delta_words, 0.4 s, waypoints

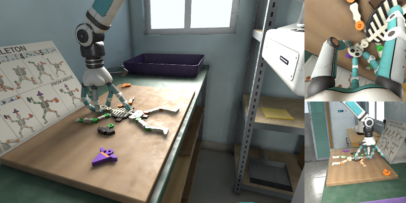R -199 285 636, 0 100 0, -57 0 -82, 43, tips 0 -30 147, 102 -33 138, 17 25 148, -17 23 147, -107 -35 134. Base. Camera 325, -1 39 92, 100 4 0

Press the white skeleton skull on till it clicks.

R right 0 open 6t500497500i508497493m502502499r498503500l496499496 B500500500
